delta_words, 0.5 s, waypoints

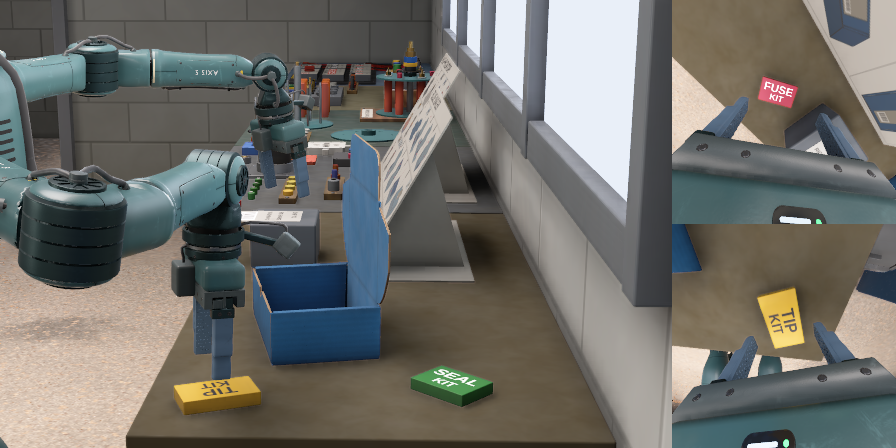R -144 448 1214, -4 100 -2, 34 0 -94, 79. L -90 401 1969, 13 99 9, 59 -1 -80, 95. Base. Camera 1305, 0 23 97, 100 0 0

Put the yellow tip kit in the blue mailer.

R right 0 L right 4 down 40 away 19 tipaway 1 cw 2 B500499500
